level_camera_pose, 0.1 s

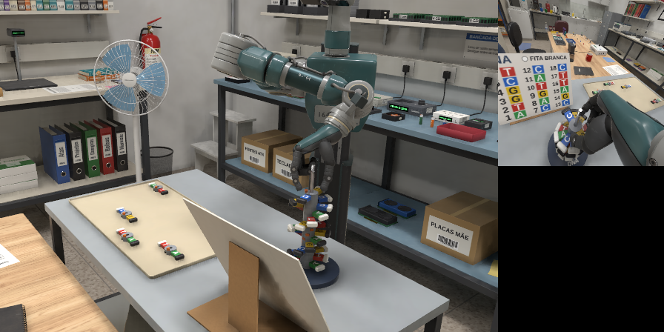R 143 395 1008, 0 90 -43, -100 0 1, 23, tips 14 20 124, 15 74 125, 6 43 74, -10 40 66, -21 39 59. Base. Camera 1457, 1 33 94, 100 -2 0
R536599502500590457400500501023t500500500i500500500m500500500r500500500l500500500 B500500500

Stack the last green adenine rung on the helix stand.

R534593511499591457400500501023t500501500
